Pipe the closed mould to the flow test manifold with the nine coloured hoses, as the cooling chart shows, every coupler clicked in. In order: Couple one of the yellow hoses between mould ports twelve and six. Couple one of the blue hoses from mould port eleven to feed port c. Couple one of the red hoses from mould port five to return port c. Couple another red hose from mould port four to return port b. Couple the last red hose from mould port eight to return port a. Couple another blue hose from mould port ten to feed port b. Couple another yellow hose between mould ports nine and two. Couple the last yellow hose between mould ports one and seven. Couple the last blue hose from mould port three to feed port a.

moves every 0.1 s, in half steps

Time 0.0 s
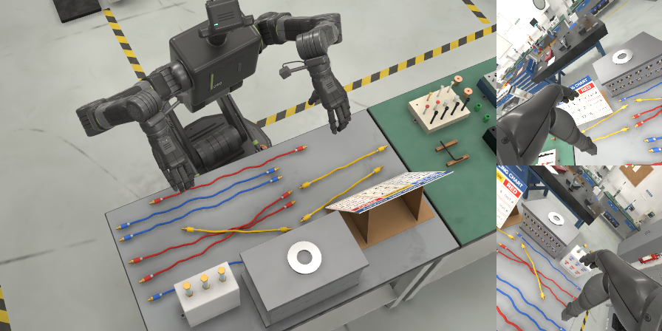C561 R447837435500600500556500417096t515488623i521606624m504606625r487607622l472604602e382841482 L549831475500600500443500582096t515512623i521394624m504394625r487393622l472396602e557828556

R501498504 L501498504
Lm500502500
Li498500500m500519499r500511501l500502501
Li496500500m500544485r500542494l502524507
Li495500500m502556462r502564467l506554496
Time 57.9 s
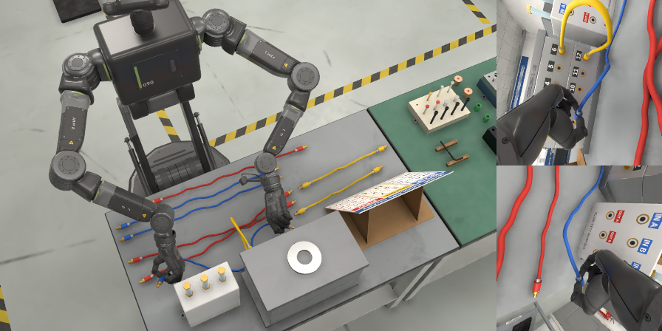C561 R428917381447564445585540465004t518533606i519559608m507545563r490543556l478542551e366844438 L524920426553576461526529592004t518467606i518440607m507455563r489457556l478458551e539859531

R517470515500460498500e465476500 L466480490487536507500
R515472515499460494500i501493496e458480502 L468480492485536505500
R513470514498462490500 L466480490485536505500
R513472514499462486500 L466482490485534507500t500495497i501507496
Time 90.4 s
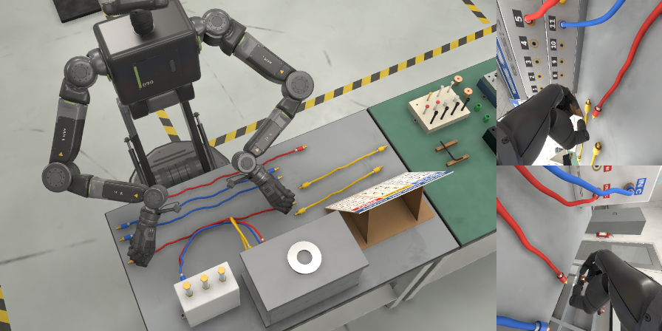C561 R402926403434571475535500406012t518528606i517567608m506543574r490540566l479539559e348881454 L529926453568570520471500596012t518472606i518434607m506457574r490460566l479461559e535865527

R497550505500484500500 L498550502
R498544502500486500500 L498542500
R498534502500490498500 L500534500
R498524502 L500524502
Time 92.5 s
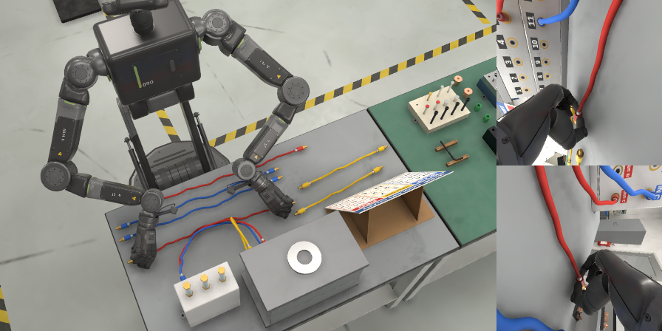C561 R402936403437571469544500410003t518533606i518560608m506543570r490540562l479539556e346884456 L529936453568570520471500596003t518467606i518440608m507456569r490460561l479460556e532870526

R500486502500498502500m500500497r500500497l500500498 L500488500500502500500m500500497l500500498
R500462502501494504500 L500470500498506502500e516480507
R500436502501486506500m500500497r500501497l500501498 L497456496493514503500m500500497r500499498l500499498e526470518
R498416502501476508500e470456481 L495452495489524504500
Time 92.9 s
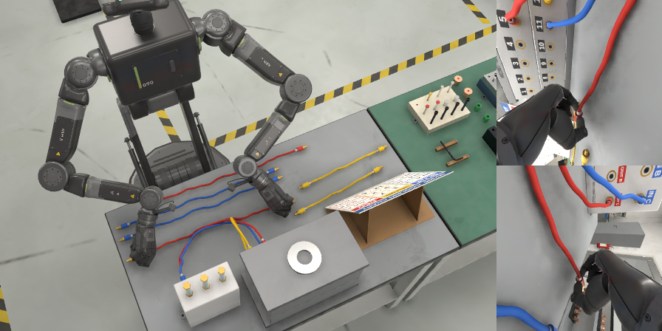C561 R402930403437570466548501412003t518533606i518560608m506543566r490540559l479540554e344882455 L529932452568572516475502597003t518467606i518440608m507456566r490460559l479460553e534867528

R509408504504468511500m500500497r500501498l500501498e472450479 L494456489487530507500
R525408503505464513500t500505497i501493496m500501498r500501498l500501498e487452476 L493458485487532507500t500495497i501507496m500499498r499499499l500499498
R549420503507464513500t500505498i501493497 L492460481485532507500r499499499
R569436501505464513500m500501499r499501499l500501499 L490464479485532507500
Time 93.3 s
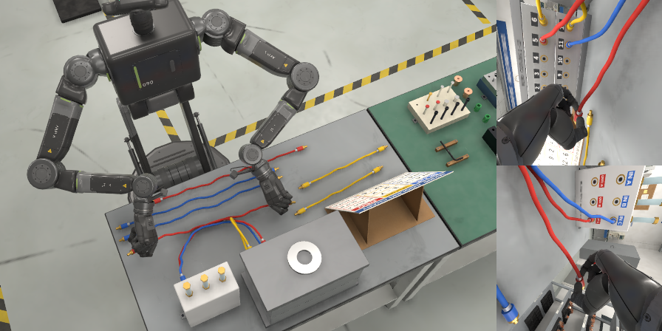C561 R407913403440566454567509426004t518533606i518560608m506544563r490542556l478541551e341872450 L528924449566575495496510599004t518467606i518441608m507456563r490459557l478458551e540862535

R586452500505464513500m500501499r499502499 L492464479485532507500t500495498r500499499
R592460501505462513500 L492464479487532507500r500498499
R592464501507462513500i501493496 L492462479487532507500
R594464501505462513500t501507496i502492495 L490464478485532507500
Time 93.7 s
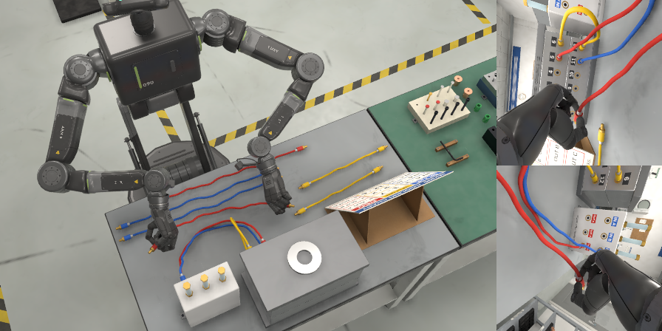C561 R425904403448562442582518446004t518533606i518559608m506545562r490543556l478542551e352869446 L526917443559576474517519597004t518467606i518441608m507455563r490457556l478458551e544858541

R591464499505464513500t501508496i502490495e563472480 L490464478485532507500t500494497i501508496
R591464499504462511500t501510495i502489494e562468482 L490464478485532507500t500495498i501507497
R591464499506462511500t501511494i502488493 L492462477485532507500t500494497i501508496
R592466501506462511500t501513493i503487492 L490464478485532507500t500495498i501507497m500499500
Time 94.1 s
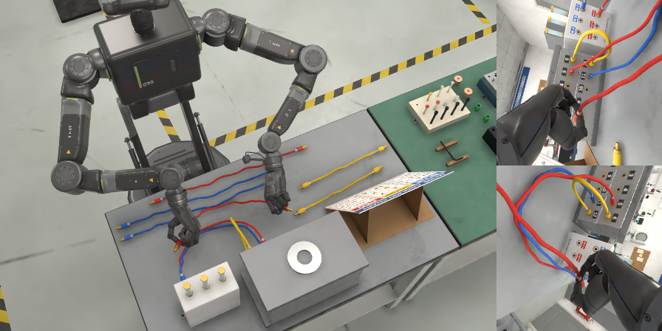C561 R444898402458560431591528469004t518533606i518559608m506545562r490543556l478542551e364863442 L524910437548575454537530588004t517467606i518441608m507455563r490457556l478458551e546855546

R591464499504462511500 L492464477487532507500t500494497i501508496
R591466497504462511500 L492464477485532507500t500492497i502509495
R573490490505464513500t502511495 L492464477485532507500t500491496i502510494
R543528480505462513500 L489468476485532507500t501490495i503512493
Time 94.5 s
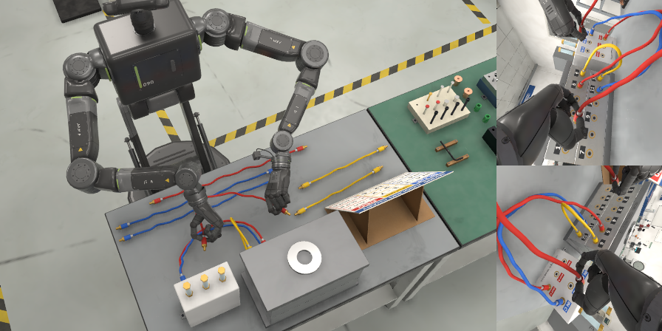C561 R462893401471559424593537494002t516535605i525558608m506545562r490543556l478542551e377858441 L522904432533572438553540575004t517467606i518441608m507455563r490457556l478458551e547854549

R505562473504462511500 L489468472487532507500t501491496i502510494
R470580471506464511500 L484472470487532507500t501490495i502512493
R454580472506466511500 L482480467485534507500t501491496i500510494
R455574476504468511500t504510495i496487491 L482496467485532507500t501493497i501509495
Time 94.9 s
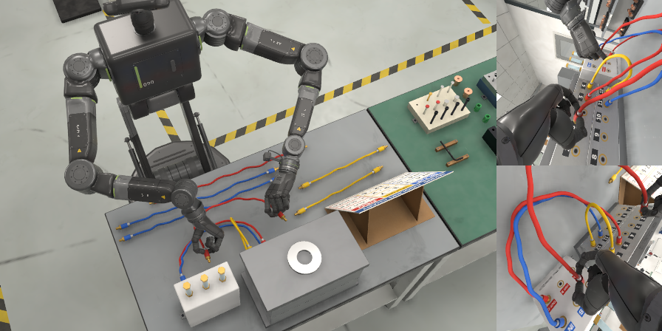C561 R461907395485560421587545518002t516535605i525558608m506545562r490543556l478542551e372861442 L519898425514566426566549557004t517467606i520441608m507455563r490457556l478458551e545857547

R463564478504470509500t504506498i495490494 L482510469487532507500t502491496i501510494
R468556484503474507500t504503499i495493496 L483520475487532507500t501490495i501511493
R473544485503482506500i499493496 L484526481489526506500t501491496i501510494
R478536490501488504500i501494497e490502500 L485526486491516504500t501490495i501511493
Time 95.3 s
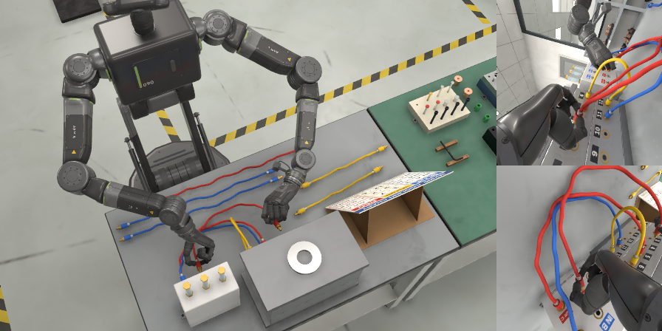C561 R455919391496561421580549534004t520533606i518559608m506545562r490543556l478542551e367864443 L515902419496560420574556538004t517467606i518441608m507455563r490457556l478458551e540866540

R485522495 L488516490i502510494
R491508498500498500500t498506497i502493497 L493506495498502500500t500495497i501506496m500500499
R496500501
hold
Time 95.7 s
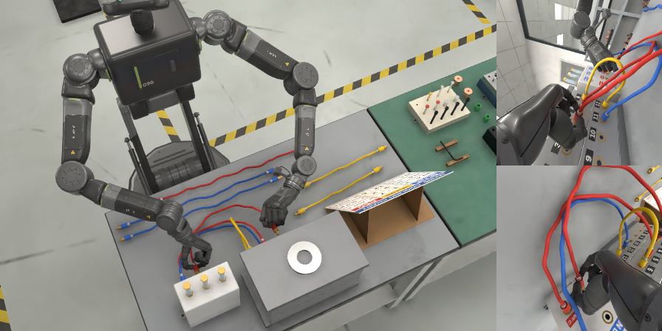C561 R454922390497561421579550536004t519533606i519559608m506545562r490543556l478542551e366864443 L514904418493558419574557534004t517467606i518441608m507455562r490457556l478458551e538869538

Lt500496498
hold
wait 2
R496498501 L496496501
hold
